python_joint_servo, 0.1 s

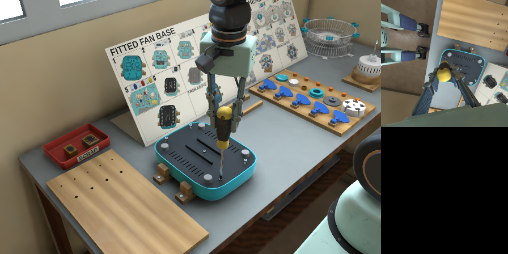R joints 5 5 -1 126 0 49 -122, 377 -41 1017, 0 0 -100, 90 43 0, 31. Torso joints 372. Base. Camera -25 461 1469, 57 -57 -59, -71 -70 -1
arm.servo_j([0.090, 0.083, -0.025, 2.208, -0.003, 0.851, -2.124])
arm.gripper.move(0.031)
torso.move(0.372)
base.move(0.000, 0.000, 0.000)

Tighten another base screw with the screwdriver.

arm.servo_j([0.061, 0.084, -0.052, 2.213, 0.001, 0.847, -1.610])
arm.gripper.move(0.022)
